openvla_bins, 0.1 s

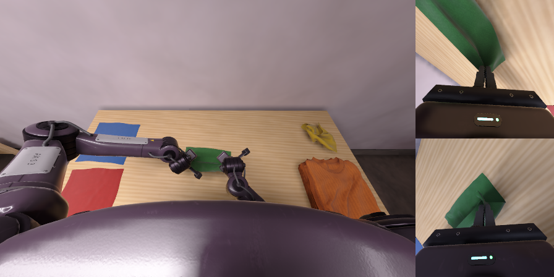R 95 122 725, 1 9 100, 68 73 -7, 2. L -104 109 731, 0 8 100, -73 68 -5, 3. Base. Head 0 58. Camera 1594, 0 -53 -85

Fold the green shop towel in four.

128 126 132 125 129 130 6 128 123 134 125 128 131 14 128 128 128 128 128
